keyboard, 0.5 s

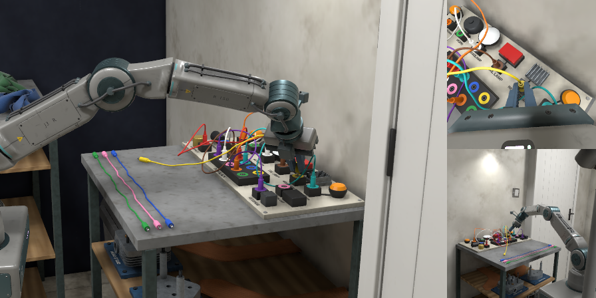R 182 545 1646, 24 81 53, 91 0 -41, 10. Base. Camera 606, 1 29 96, 100 -2 0

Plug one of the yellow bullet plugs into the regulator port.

> f21 s1 x10
